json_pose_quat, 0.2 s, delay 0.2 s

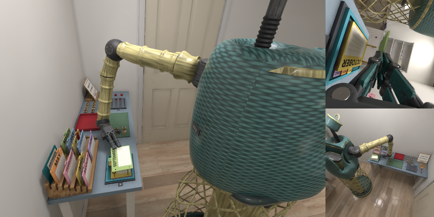R 492 -337 897, -39 91 -13, 0 14 99, 3. Base. Camera 441 429 1596, -23 -84 -50, -97 21 8
{"arm": {"position": [0.492, -0.337, 0.897], "rotation": [0.149, 0.131, -0.739, -0.644], "gripper": 0.003}, "base": [0.000, 0.000, 0.000]}

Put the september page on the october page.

{"arm": {"position": [0.492, -0.340, 0.895], "gripper": 0.000}}
